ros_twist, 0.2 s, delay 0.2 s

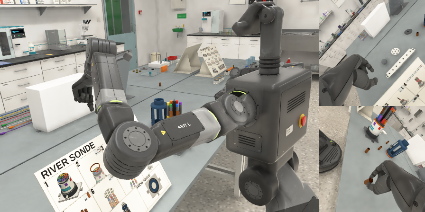R 433 -405 66, 0 0 -100, 26 96 0, 4, tips 15 34 125, 15 61 126, 7 45 64, -10 41 58, -22 41 53. L 382 439 332, 0 0 -100, -100 0 0, 9, tips 15 -30 124, 15 -65 125, 6 -43 74, -10 -40 66, -22 -39 60. Base. Camera -345 830 626, 69 -64 -34, -69 -72 -3

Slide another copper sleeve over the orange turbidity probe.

right_twist: {linear: {x: 0.006, y: 0.111, z: 0.065}, angular: {x: 0.00, y: 0.00, z: 0.00}}
right_gripper: {position: 0.001}
right_thumb: {thumb_x: 0.000, thumb_y: 0.000, thumb_z: 0.000}
right_index: {index_x: 0.000, index_y: 0.000, index_z: 0.000}
right_middle: {middle_x: 0.000, middle_y: 0.000, middle_z: 0.000}
right_ring: {ring_x: 0.000, ring_y: 0.000, ring_z: 0.000}
right_little: {little_x: 0.000, little_y: 0.000, little_z: 0.000}
left_twist: {linear: {x: 0.000, y: 0.000, z: 0.000}, angular: {x: 0.00, y: 0.00, z: 0.00}}
left_gripper: {position: 0.009}
left_thumb: {thumb_x: 0.000, thumb_y: 0.000, thumb_z: 0.000}
left_index: {index_x: 0.000, index_y: 0.000, index_z: 0.000}
left_middle: {middle_x: 0.000, middle_y: 0.000, middle_z: 0.000}
left_ring: {ring_x: 0.000, ring_y: 0.000, ring_z: 0.000}
left_little: {little_x: 0.000, little_y: 0.000, little_z: 0.000}
cmd_vel: {linear: {x: 0.000, y: 0.000}, angular: {z: 0.00}}
